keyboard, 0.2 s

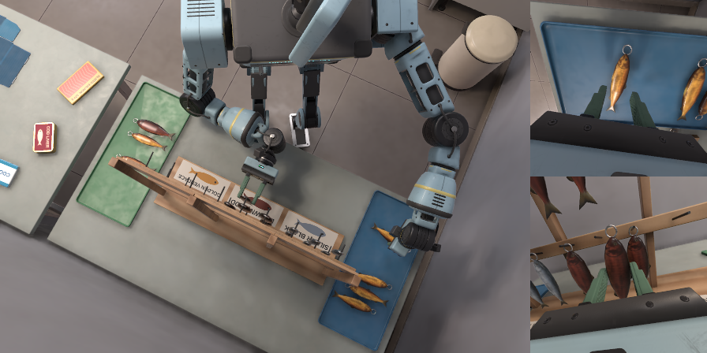R -52 1310 177, -42 0 -91, -91 1 42, 40. L 440 1386 52, 0 100 2, -57 2 -82, 42. Base. Camera 1447, 0 98 19, 100 0 0

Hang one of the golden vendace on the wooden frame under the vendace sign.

R> d4 s3 x2 L> d2 f4 s1
